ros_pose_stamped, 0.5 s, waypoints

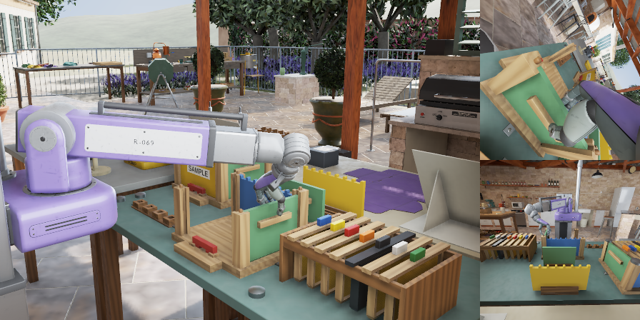R 548 -195 935, 34 4 -94, -12 99 0, 28, tips 15 26 122, 21 69 123, 4 69 123, -12 69 120, -27 71 108. Base. Camera -319 -1087 1398, 62 74 -25, 76 -65 0
pose: {position: {x: 0.5475, y: -0.1948, z: 0.9349}, orientation: {x: -0.061, y: 0.983, z: 0.011, w: 0.174}}
gripper: {position: 0.0284}
thumb: {thumb_x: 0.0150, thumb_y: 0.0256, thumb_z: 0.1219}
index: {index_x: 0.0211, index_y: 0.0689, index_z: 0.1231}
middle: {middle_x: 0.0040, middle_y: 0.0690, middle_z: 0.1227}
ring: {ring_x: -0.0123, ring_y: 0.0692, ring_z: 0.1198}
little: {little_x: -0.0273, little_y: 0.0707, little_z: 0.1075}
base: {forward: 0.0000, left: 0.0000, turn_left: 0.000}

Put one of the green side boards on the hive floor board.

pose: {position: {x: 0.5719, y: -0.1872, z: 1.0112}, orientation: {x: -0.012, y: 0.986, z: 0.002, w: 0.164}}
gripper: {position: 0.0279}
thumb: {thumb_x: 0.0150, thumb_y: 0.0263, thumb_z: 0.1220}
middle: {middle_x: 0.0040, middle_y: 0.0691, middle_z: 0.1227}
little: {little_x: -0.0272, little_y: 0.0715, little_z: 0.1074}
base: {forward: 0.0000, left: -0.0001, turn_left: 0.000}
